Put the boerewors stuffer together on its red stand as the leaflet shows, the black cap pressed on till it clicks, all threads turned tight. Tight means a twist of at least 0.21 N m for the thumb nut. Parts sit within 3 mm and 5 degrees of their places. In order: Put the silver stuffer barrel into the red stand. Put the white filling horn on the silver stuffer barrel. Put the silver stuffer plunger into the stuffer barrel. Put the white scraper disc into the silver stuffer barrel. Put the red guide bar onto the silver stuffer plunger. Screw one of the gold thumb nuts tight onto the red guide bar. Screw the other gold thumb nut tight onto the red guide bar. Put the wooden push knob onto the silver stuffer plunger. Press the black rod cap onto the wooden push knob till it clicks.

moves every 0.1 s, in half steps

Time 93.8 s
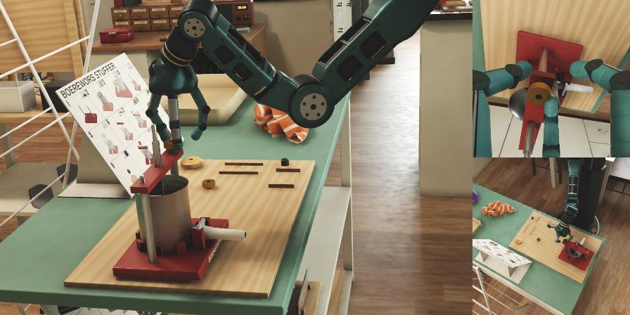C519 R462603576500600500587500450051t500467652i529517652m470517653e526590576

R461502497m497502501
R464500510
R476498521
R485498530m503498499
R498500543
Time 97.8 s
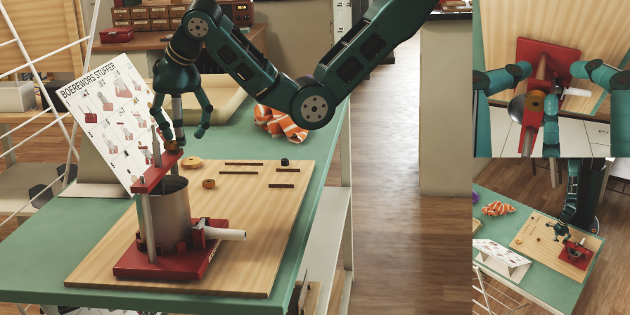C519 R464603579500600500586500450046t500467652i529517652m477513650e527591578

R476502475m493504502
R466500483m492505503
R472502491
R486502499
hold
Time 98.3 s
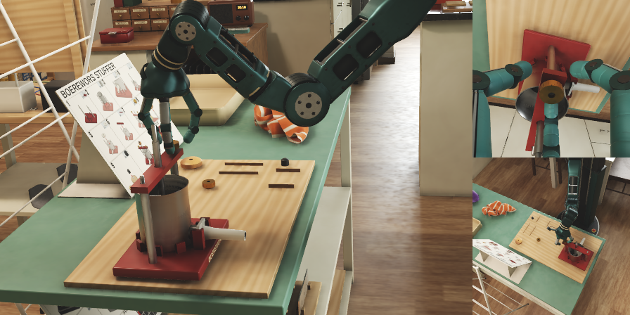C519 R459604575500600500586500450053t500467652i529517652m468519653e525588576

Rm502499499
Rm503498499
Rm504498499
R492500502m505497499
R482500508
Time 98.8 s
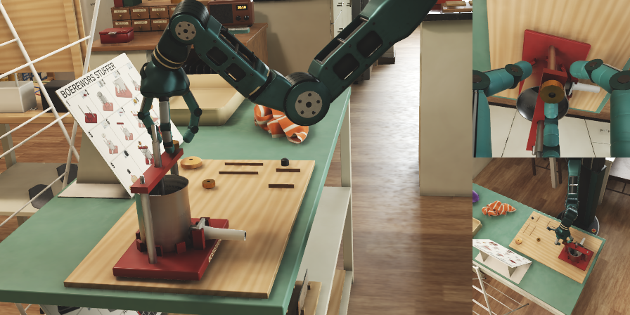C519 R458604576500600500586500450052t500467652i529517652m468518653e524588576

R477500516m506497498
R480500526
R487500538m507496498
R498500552m509495498
R522500552m511494497
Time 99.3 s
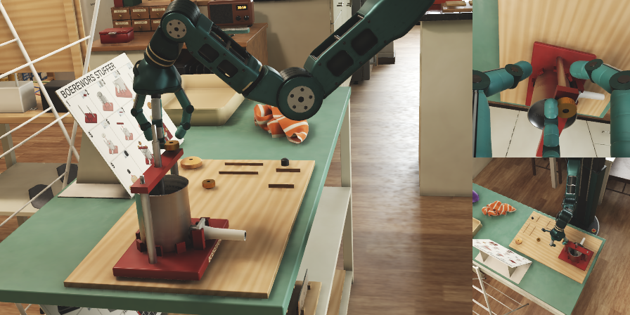C519 R455604584500600500586500449050t500467652i529517652m471517652e522586580

R552500529m509495498
R556500497
R534500463m497502501
R509500448m495503501
R492502456m495503501
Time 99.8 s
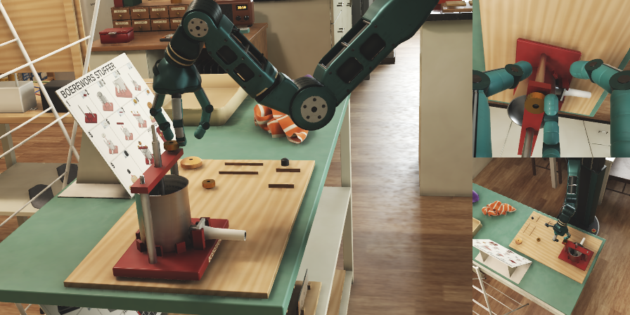C519 R464604579500600500586500450046t500467652i529517652m477513650e527591578

R482500469m494504502
R472500480m492505503
R462500490m492504502
R460502503m497502501
R468500517m501500500
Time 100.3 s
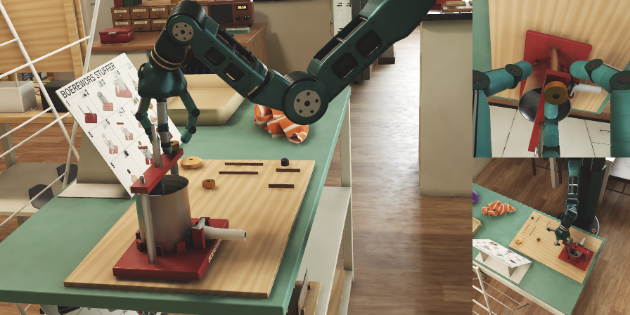C519 R457604576500600500587500450053t500467652i529517652m467519653e524587576

R480498526m502499500
R491498536m504498499
R502500547m505497499
R521502548m509495498
R551502530m511494497
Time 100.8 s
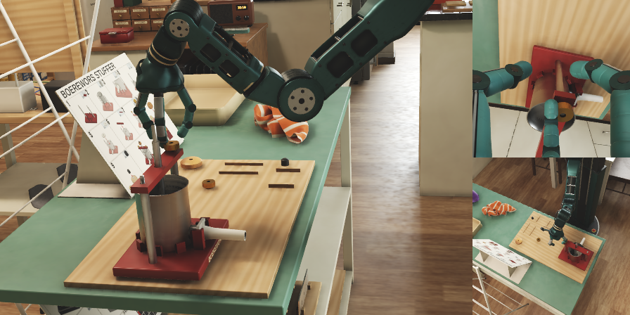C519 R457604586500600500586500449051t500467652i529517652m470517653e523587581

R563500500m508495498
R542500466
R512500449m499500500
R491502454m497502501
R481502467
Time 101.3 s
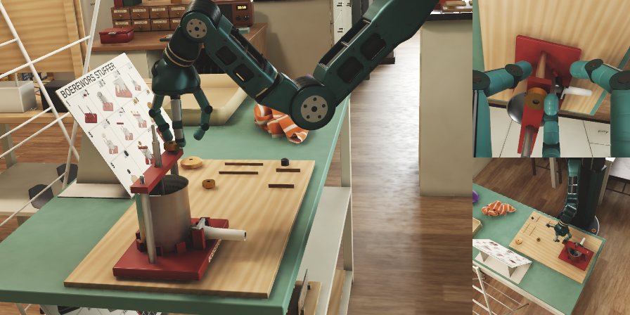C519 R464604578501600500587500450045t500467652i529517652m477513650e527591577

R472502480m492505503
R462500490m492505502
R462502502m497502501
R468502517
R480500526m502499500
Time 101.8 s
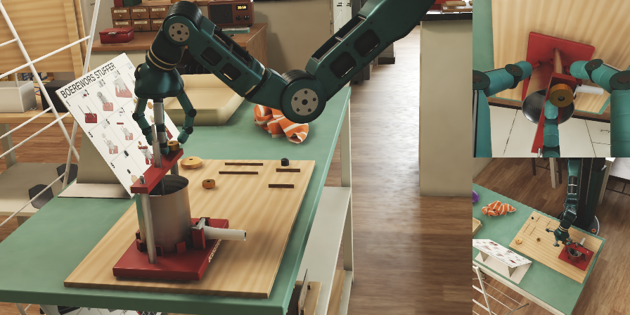C519 R456604577500600500586500450054t500467652i529517652m466520654e523587577

R492498537
R503498549m505497499
R521500548m509495498
R551502530m512493497
R563502500m509495497
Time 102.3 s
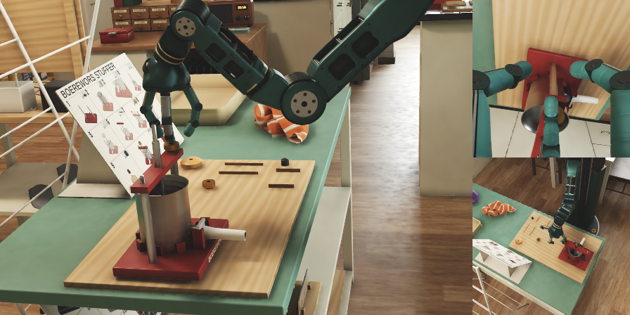C519 R458604587500600500586500449049t500467652i529517652m472516652e524589582

R544500465m503498499
R513500448m500500501
R492502456m497501501
R479502468m494504502
R470504481m492505502
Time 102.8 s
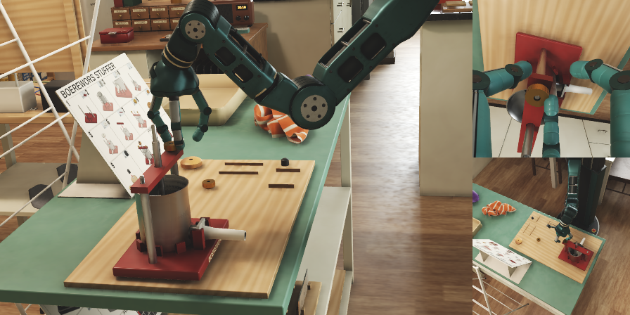C519 R463604576500600500587500450049t500467652i529517652m472516652e526590577

R468502489m493504502
hold
R494500501
Rm502499500
Rm503498499
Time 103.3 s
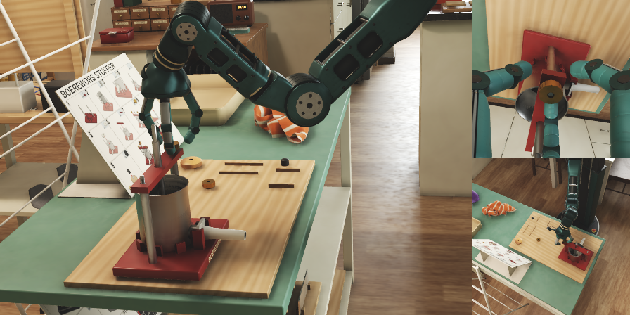C519 R459604576500600500586500450053t500467652i529517652m468519653e525588576

Rm504498499
R498500501
R488500507m505497499
R478500513
R477500520m506497499
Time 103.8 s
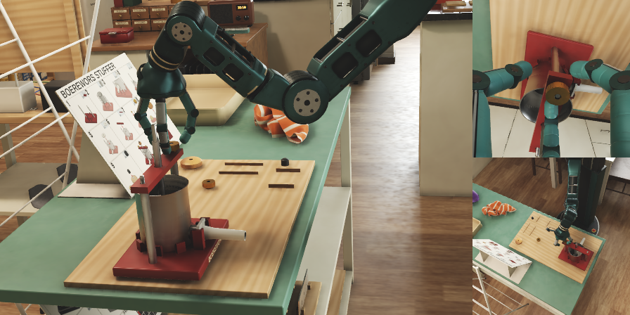C519 R457604577500600500586500450053t500467652i529517652m467519653e524587576

R483500531
R493500546m508495498
R508500556m510494497
R537500543m511494497
R559498514
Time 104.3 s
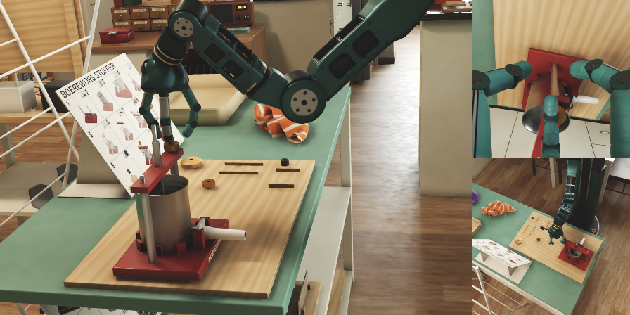C519 R460604587500600500586500449047t500467652i529517652m476514651e524588582

R547500477m498501501
R521502453m496503501
R498502450
R487500462m495503501
R476500475m493504502
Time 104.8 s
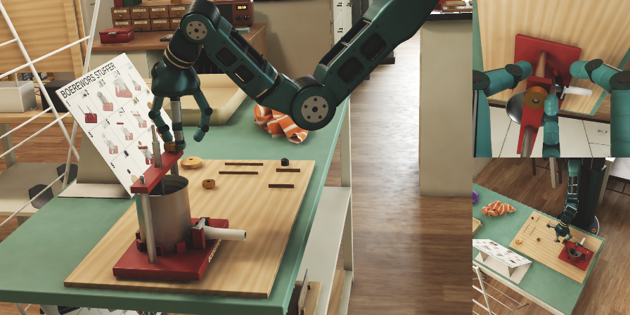C519 R464604577501600500587500450047t500467652i529517652m475514651e527591577

R468500482m492504502
R472502477m496502501
R485502471500498500500
R498500480500480500500m501499500
R502498496498458501500m502499500
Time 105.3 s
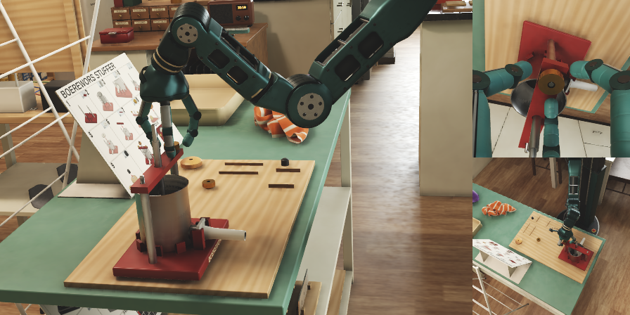C519 R459604571500600500592500460052t500467652i529517652m469518653e525588574

R503498501498448501500
R499500503500448500500t500502500i499499500m502499499
R498500501500466500500t500507500i494496500m506496500
Rt500512500i490494500m511494500
Rt500512500i490494500m510494500
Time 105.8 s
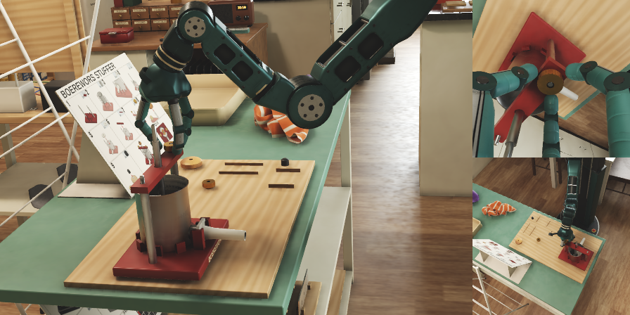C519 R459604572500600500599500489034t500476652i522513652m477513653e526590577

Rt500511500i490494500m511494500
R500500500t500504498i495497498m506497497
Rt500511494i487493493m514492492
Rt500519489i478487485m523486484
Rt500517492i482489489m520489488
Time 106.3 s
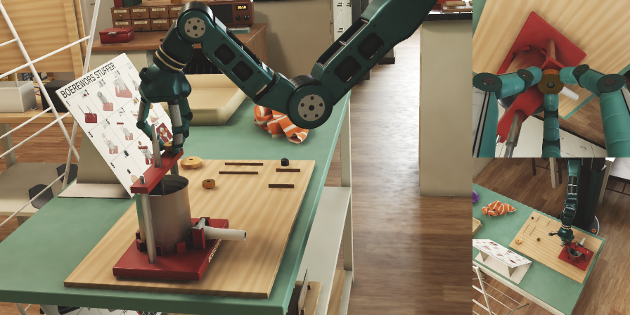C519 R459605572500600500599500489023t500480651i516509651m483510651e526590577

R501498502500504500500t500514493i484491490m517490490
R501498502500522500500
R501498502500542500500t500515492i483490489m518489489
R501498502500552500500t500514493i484490490m517490490
R503498501500556500500i484491491
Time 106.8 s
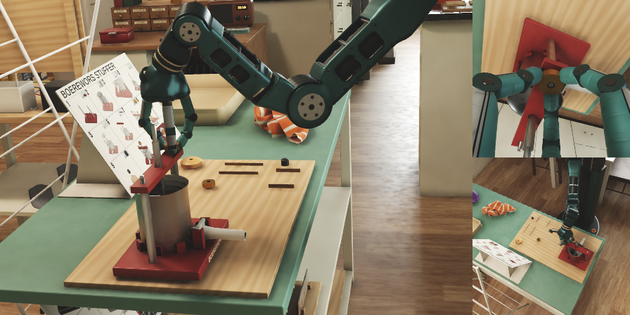C519 R459605572500600500591500458023t500480651i517510651m483510651e525589575

R503498501500556500500
R501498502500556500500t500515493i483490490m518489489
R501498502502556499500t500514493i484490490m517490490
R503498501502554499500t500514494i484490491
R501498502500534500500t500516492i482489488m519489488
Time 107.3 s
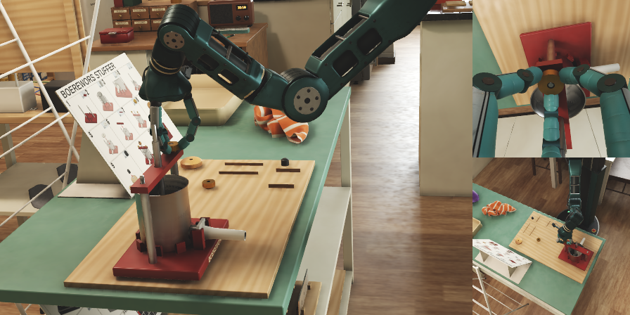C519 R459605572500600500559500419023t500480651i516509651m483510651e523585571

R501498502500512500500t500518491i479488487m522487486
Rt500520489i477486484m524486484
hold
Rt500516492i481488488m520488488
Rt500506497i492495496m508495496
R503496501500502500500t500499500i500500501m499500500
Rt500499500i501501500
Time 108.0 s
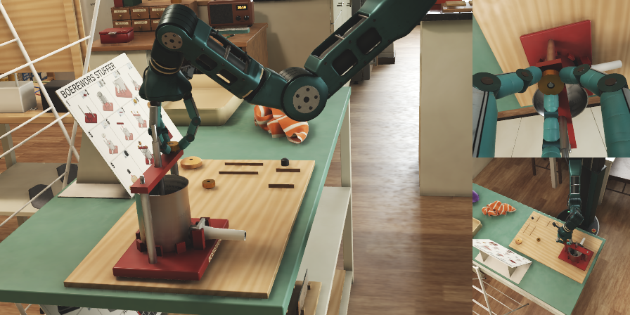C519 R459604572500600500557500418026t500478651i517510651m481511652e522584571

R500498500t500498500i502501500m499501500
Rt500498500m499501500
Rt500495500i505503500m496502500
Rt500494500i507504500m494503500
Rt500494501i506504501
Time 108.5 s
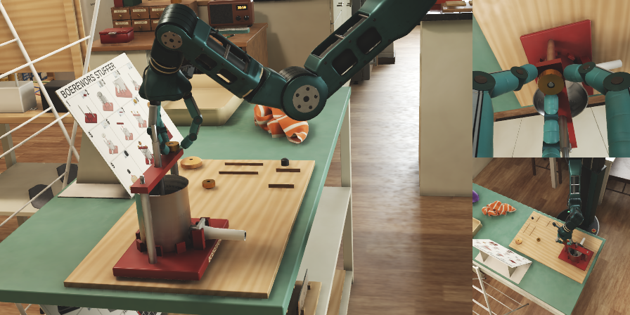C519 R459604572500600500556500417038t500472651i523513651m476514652e522584571

Rm496502501
R500500500500496500500i502501501
R502500499500470500500
R502500499500440500500i501501500
R501500502500428500500
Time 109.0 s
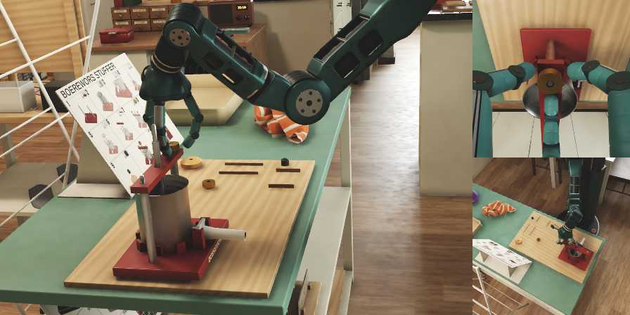C519 R459604571500600500578500438044t500470652i526515652m474515653e524586572

R499500503500426500500
R499500503500426500500
R500500500498428501500t500502500i499499500m502499500
R500500500498454501500t500508500i494496500m507496500
Rt500512500i490494500m511494500
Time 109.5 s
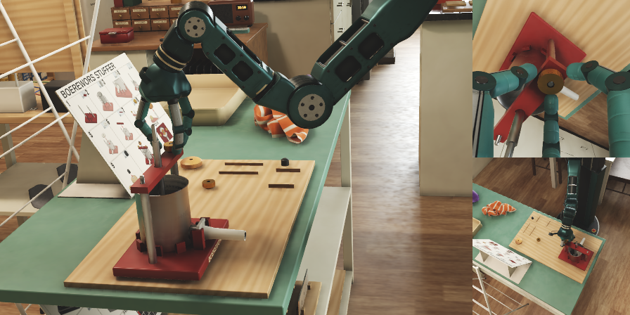C519 R459604572500600500599500489036t500475652i523513652m477513653e526590577

Rt500512500i490494500m511494500
Rt500502499i498499499m503498498
Rt500508495i492495495m510494493
Rt500515491i483490489m519489487
hold
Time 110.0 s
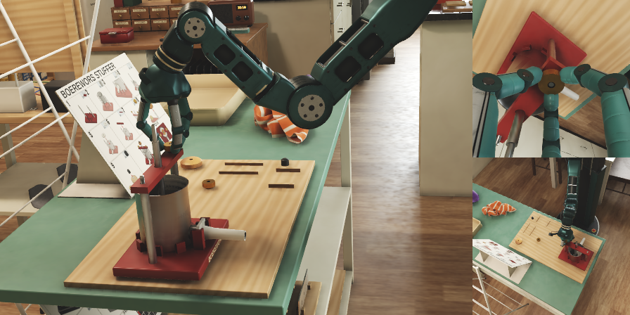C519 R459605571500600500599500489023t500480651i517510651m483510651e526590577

Rt500516492i482489489m520488488
R503498501500502500500t500514493i483490491m518489490
R503498501500520500500t500516492i482489489m519489488
R501496502500542500500t500518491i479488487m522487487
R503498501500554500500t500520489i477486485m524486484
R503498501500558500500
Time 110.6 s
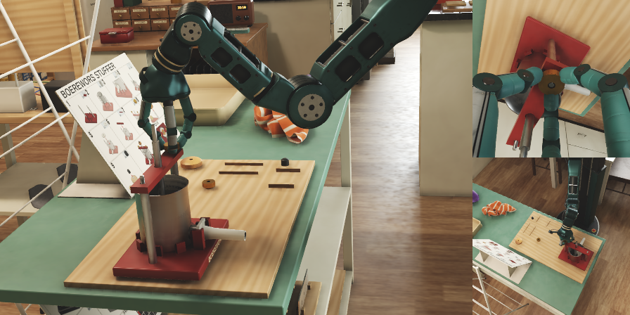C519 R459605572500600500595500469023t500480651i517510650m483510651e526589575

R503496501500558500500
R503496501500556500500
R501496497500544500500t500519490i479487486m526484483
R501496497502530499500
R500500500500498500500
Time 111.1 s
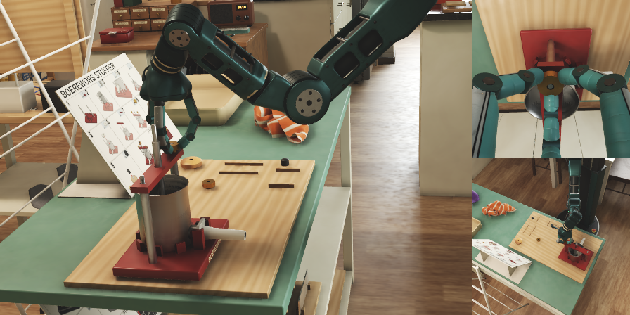C519 R460605572500600500570500428022t500481650i516509650m482511651e524586572

hold
hold
hold
hold
R500498496502516499500
R497496495503528501500
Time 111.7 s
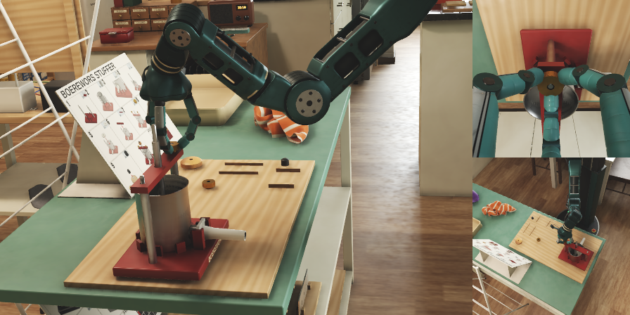C519 R460605572500600500571500429022t500481650i516509650m482511651e524586572

R497496495501532502500
R497496495500532500500
R497496495500522500500
Rt500518491i478488486m527483482
Ri477488486m526484483
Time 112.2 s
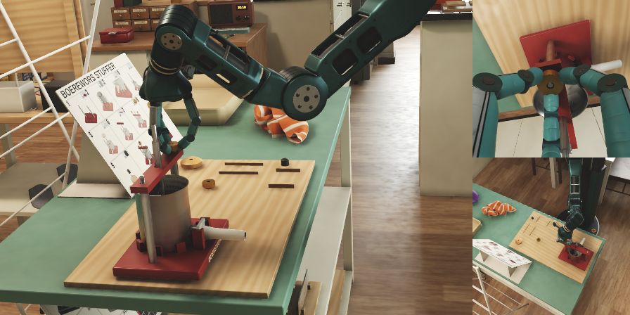C519 R460605572500600500556500417022t500480651i516509650m483510651e522584570

hold
Rt500516492i483491490m519488488
R497498499t500506498i494497497m507496497
R497498499500504500500t500500499i501500500m499500500
Rt500499500m499501500
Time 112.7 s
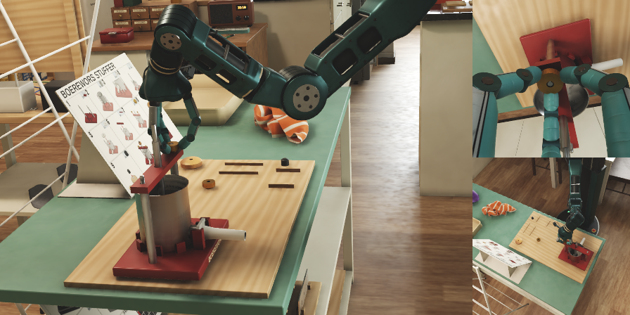C519 R459604571500600501554500416025t500478652i518510651m482510651e522583570

Rt500499500i501501500m498501500
Rt500498500i501501500m498501500
Rt500494500i504503500m494503500
Rt500494500i506504500m494503500
Rt500495501i506503501m495503501
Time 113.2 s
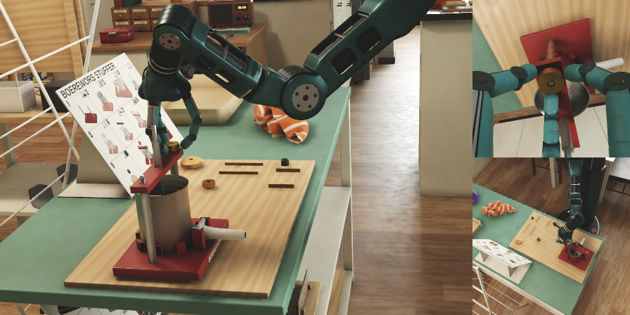C519 R459604571500600500554500416038t500472652i523513651m477514651e522583570

R500500500500496500500m497502501
R500500500500474500500i502501501
R501500502500450500500t500499500
R501500502500440500500
R500500500500444500500t500503500i498499500m502499500
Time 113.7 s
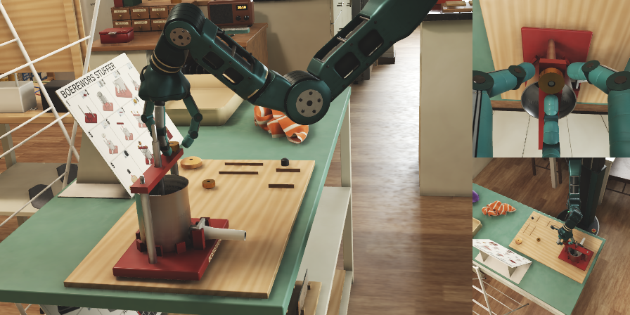C519 R459604571500600501577500436043t500470652i526515652m475515652e524586572

R500500500498466501500t500509500i494496500m507496500
R500500500498490501500t500512500i490494500m510494500
Rt500511500i490494500m510494500
Rt500502500i496498500m504497500
Rt500507497i493496496m507496496
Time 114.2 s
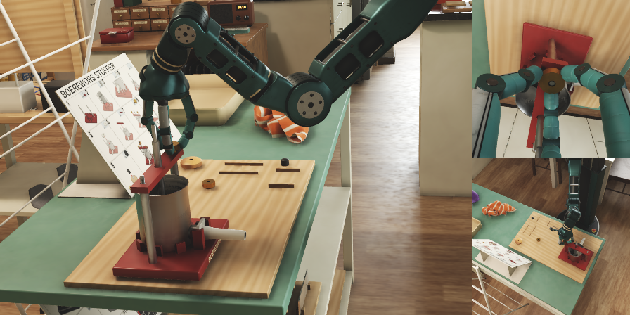C519 R459604571500600500586500448025t500479654i519511653m482510653e525588573

Rt500519490i478487486m522487486
Rt500529482i467481474m533481474
Ri467481475
hold
Rt500530482i464479471m534480472
R503498501500502500500t500531480i462478469m536479470
R503498501500510500500
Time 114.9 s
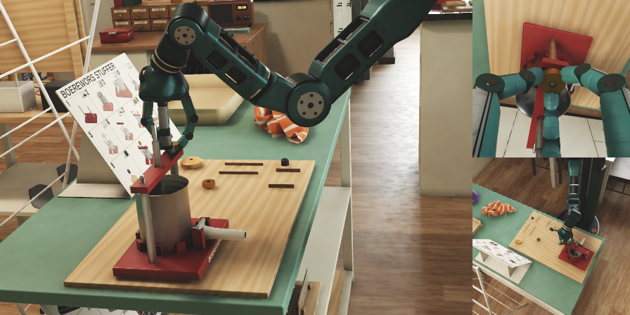C519 R459605571500600500585500448021t500482652i518510652m485509651e525588573

R503498501500518500500
R503498501500524500500
R503498501500526500500
R504498500500526500500
R504498500500526500500
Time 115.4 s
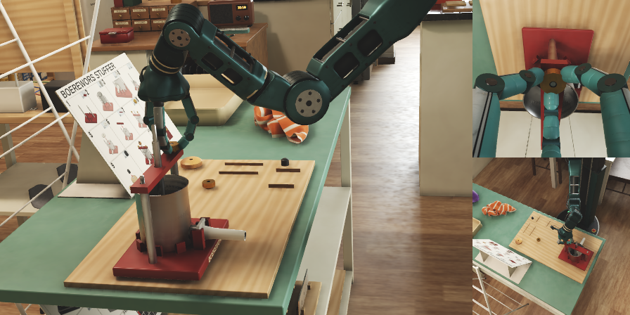C519 R459605571500600500574500433021t500482651i518510652m485509651e524586572

R504498500500522500500
R503498498500516500500
R503498498500512500500
R503498498500512500500
R502498496500512500500
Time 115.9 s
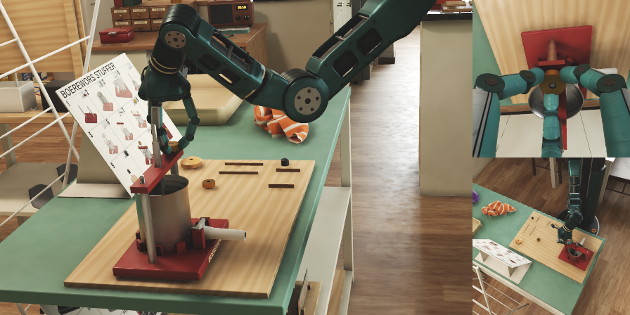C519 R459605572500600500566500425021t500482651i517510651m483510652e523585571

R501498495500512500500
R500498496500518500500t500529481i464479469m538479468
R500498496500522500500
R500498496501516502500
R499498494
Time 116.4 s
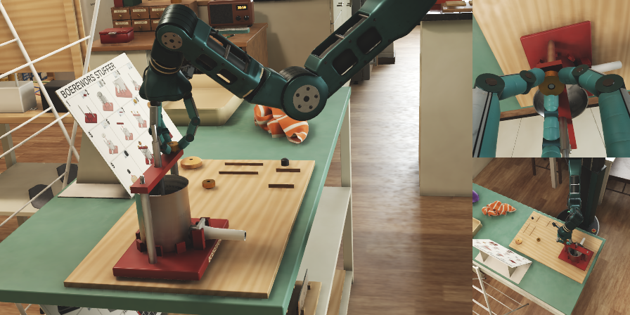C519 R459605572500600500556500417021t500483651i516509651m482511652e522584571

hold
Rt500529482i465480470m539478467
R499500498500500500500
hold
hold
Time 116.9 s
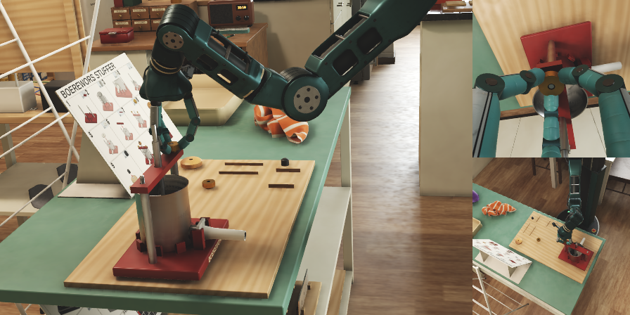C519 R459605572500600500558500418021t500483651i516509651m482511652e522584571

hold
R500500500500500500500i465481471
Ri465481471m540478467
Ri465481471m540478467
Ri465481471m540478467
Rt500527484i466482473m538479469
R499500498500506500500t500514494i482491490m521488489
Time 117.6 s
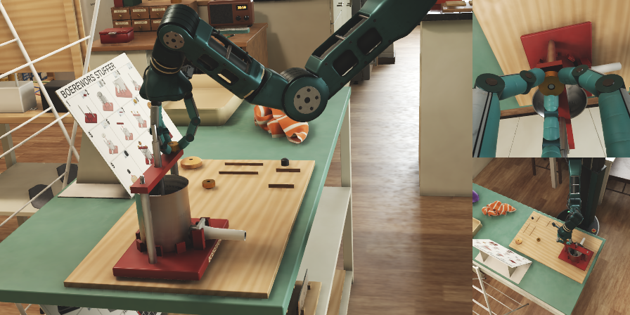C519 R459605572500600500559500419021t500483651i515509651m482511652e523585571

R499498494502510499500t500499500i499500500m501500500
R499498494502510499500i501500500m499500500
Rt500499500i501501500m499501500
R498500497t500500499i500500499m498501500
Rt500498499i501501499m497501500
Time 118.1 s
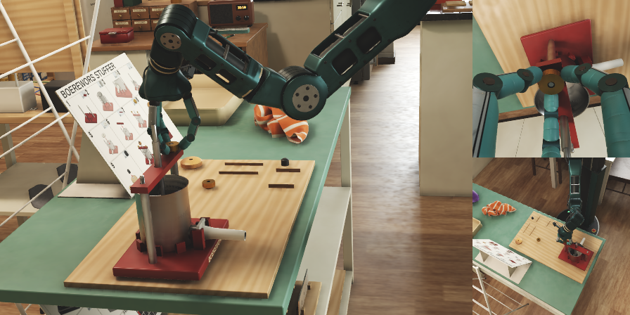C519 R459604572500600500554500416027t500479652i519511652m480512653e522583570

Rt500492500i507504500m494504500
Rt500490500i508505500
Rt500492501
Rt500497501i502501501
hold
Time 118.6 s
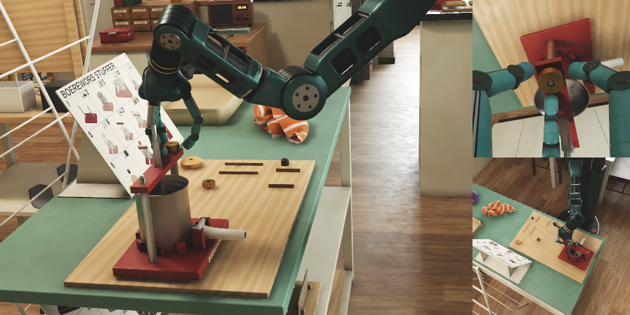C519 R459604571500600500554500416045t500469652i527515652m474515653e522583570

R501498502500496500500t500501500
R500494500500488500500
R500490500500478500500
R500486500500472500500
R501486502500472500500
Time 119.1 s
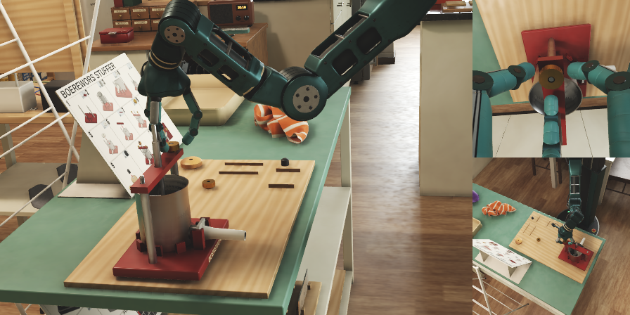C519 R459602571500600500568500427044t500470652i526515653m474515653e522584571

R501488502500476500500
R500486500500486500500
R501480502m501500499
R502476515t500501500
R506476538500504500500m501500500
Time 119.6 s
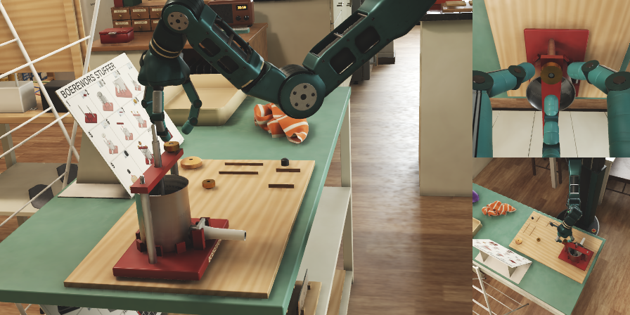C519 R460597574500600501574500433043t500470652i526515653m475515652e521583572

R513488565499506498500
R518506585499508498500
R520518597501510497500
R521520602502510499500
R521516602500508500500
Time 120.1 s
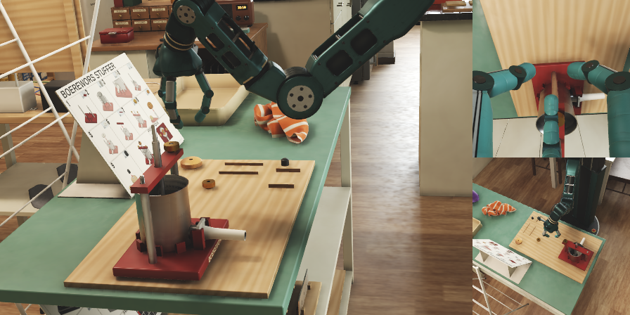C519 R465599598501600500568500427042t500471652i526515653m475515652e523587585

R522514601500506500500
R521518602500506500500
R521526599501506502500
R519542587501506502500
R515564572
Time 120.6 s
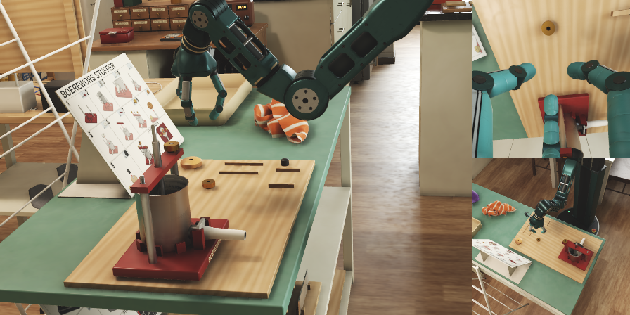C519 R470606622500600500564500423042t500471652i526515653m475515652e529593599

R511584549500504500500
R506596526
R502598511
R501592502
R502572499
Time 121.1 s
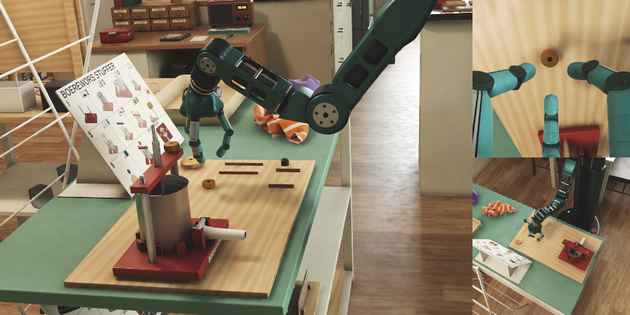C519 R472633630501600500563499422042t500471652i526515653m475515652e540601601

R500546500
R500522500501500502500
R500508500
hold
hold
R500500500
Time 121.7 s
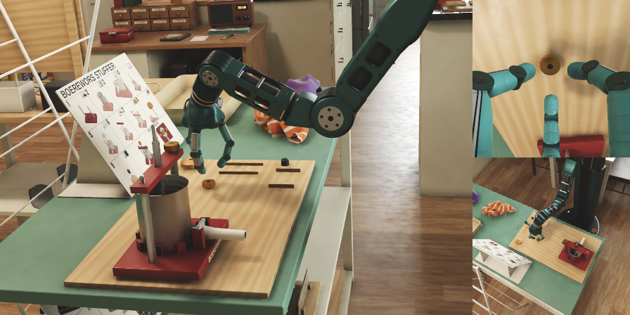C519 R471637630500600500563500422042t500471652i526515653m475515652e542603600

R500508500
R500518500
R500528500
R500536500
R500534500
